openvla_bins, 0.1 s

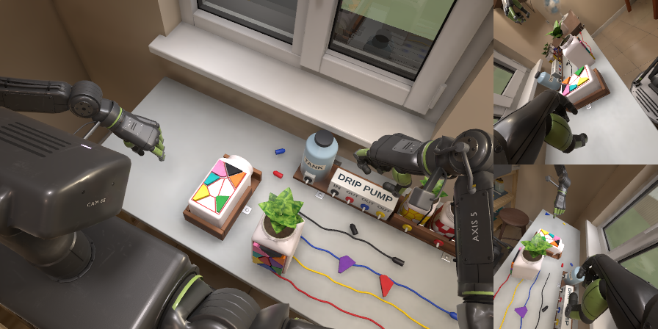R 249 31 758, 0 51 86, -68 -63 37, 17, tips 17 24 107, 17 70 108, 6 44 74, -10 40 66, -21 39 59. L -249 -25 1021, 5 41 91, -95 -25 17, 26, tips 15 -18 125, 15 -75 126, 7 -44 74, -10 -40 66, -22 -39 59. Base. Camera 1032, 0 -51 -86

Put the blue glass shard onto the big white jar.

128 128 128 128 128 128 47 128 128 128 128 128 128 128 128 128 128 128 128 128 128 128 109 126 133 125 120 114 70 128 128 128 128 128 128 128 128 128 128 128 128 128 128 128 128 128 128
